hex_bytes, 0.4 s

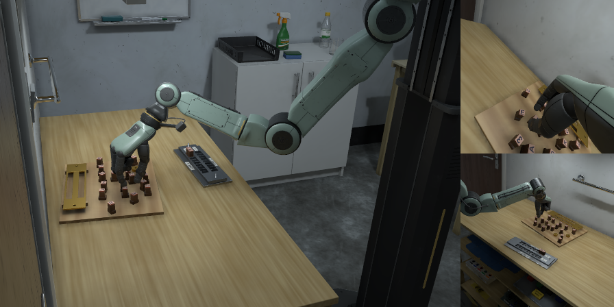R -255 700 1260, -5 100 -3, -82 -6 -57, 10, tips 19 35 149, 21 77 151, 8 52 90, -13 48 79. Base. Camera 774, 2 43 90, 100 -4 0

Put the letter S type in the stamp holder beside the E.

9AAB468A080780F782E73800800800800800800800800800800800800800800800
